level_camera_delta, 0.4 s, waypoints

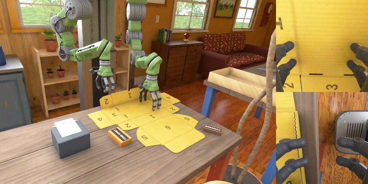R -163 464 1005, 2 99 -15, -61 13 78, 47, tips 18 -32 130, 18 32 131, -18 32 131, -18 -32 130. L 101 510 972, 0 100 -1, -60 1 80, 100, tips 18 58 146, 18 -58 147, -18 -58 147, -18 58 146. Base. Camera 538, 3 41 91, 100 -7 0

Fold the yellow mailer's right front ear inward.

R436542497497501512499t500500500i500500500m500500500r500500500 L473516532501500500501t500500500i500499500m500499500r500500500 B500500500
